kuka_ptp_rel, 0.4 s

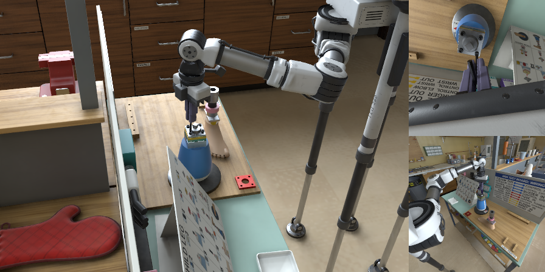R joints -66 98 77 87 -98 -103 133, 754 207 1068, 0 -1 -100, -41 91 -1, 4. Torso joints 667. Base. Camera 989 1281 1865, -20 -76 -62, -97 23 3

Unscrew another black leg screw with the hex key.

PTP_REL {A1 -0.14, A2 -0.30, A3 0.73, A4 0.34, A5 0.19, A6 0.74, A7 4.70}
GRIP(0.3)
